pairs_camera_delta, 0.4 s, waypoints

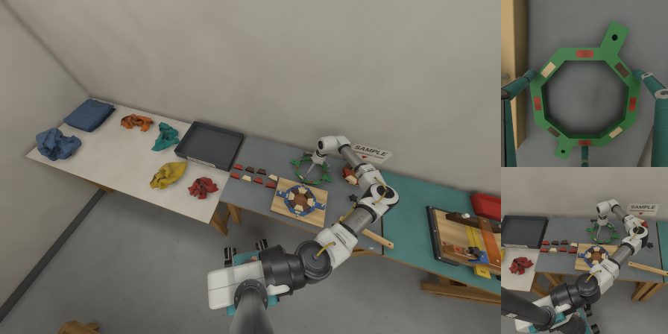R 405 23 1167, 0 50 87, 64 -67 38, 175, tips 0 -105 194, 92 52 194, -93 55 192. Base. Camera 1044, -1 -50 -87

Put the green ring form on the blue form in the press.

position x=-6 y=-41 z=-95 rotation rx=+0.2 ry=-0.3 rz=-0.4 thumb thumb_x=+0 thumb_y=+23 thumb_z=+7 index index_x=-30 index_y=-15 index_z=+9 middle middle_x=+32 middle_y=-20 middle_z=+11 | base forward=+0 left=+0 turn_left=+0.0
